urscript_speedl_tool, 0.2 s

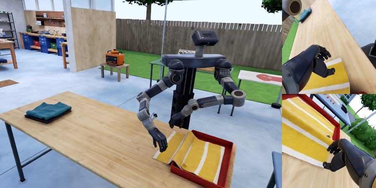R 153 749 956, 6 100 -4, 81 -7 -58, 43, tips 15 18 124, 21 76 125, 4 76 125, -13 76 122, -28 78 109. L 312 749 1219, 6 100 -2, 93 -7 -36, 43, tips 15 -18 124, 21 -75 125, 4 -76 125, -13 -76 122, -28 -78 109. Base. Camera 1627, 2 37 93, 100 -4 0

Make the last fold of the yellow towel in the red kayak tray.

speedl(in_tool([-0.008, -0.014, 0.045, 0.02, 0.01, -0.07]), a=5) # right
rq_move(142) # right
set_thumb([0.000, 0.000, 0.000]) # right
set_index([0.000, 0.000, 0.000]) # right
set_middle([0.000, 0.000, 0.000]) # right
set_ring([0.000, 0.000, 0.000]) # right
set_little([0.000, 0.000, 0.000]) # right
speedl(in_tool([0.008, -0.008, 0.043, -0.02, -0.01, 0.17]), a=5) # left
rq_move(142) # left
set_thumb([0.000, 0.000, 0.000]) # left
set_index([0.000, 0.000, 0.000]) # left
set_middle([0.000, 0.000, 0.000]) # left
set_ring([0.000, 0.000, 0.000]) # left
set_little([0.000, 0.000, 0.000]) # left
set_base([0.000, 0.000, 0.00])
